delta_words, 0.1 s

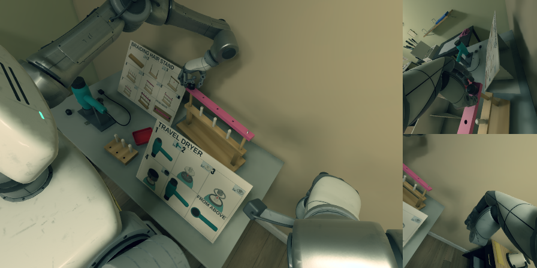R 248 380 135, 22 97 11, 63 -23 74, 0, tips 23 48 87, 19 51 134, 6 47 80, -10 43 71. L 25 575 724, 0 100 0, 99 0 -12, 38, tips 14 -23 134, 26 -77 135, 6 -77 135, -11 -43 71. Base. Camera 861, 9 78 62, 99 -11 0

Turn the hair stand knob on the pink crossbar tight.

R right 0 tipaway 0t500500500i500500500m500500500r500500500 L right 0 close 1t500498500i499502500m500501500r500500500
